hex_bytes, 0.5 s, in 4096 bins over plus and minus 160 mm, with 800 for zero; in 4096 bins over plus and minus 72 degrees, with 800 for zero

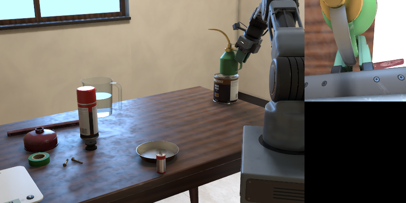R 362 320 1586, -30 89 34, 76 0 65, 14. Camera 521, -1 30 95, 100 2 0

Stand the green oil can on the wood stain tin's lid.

7C88188758027F5801937
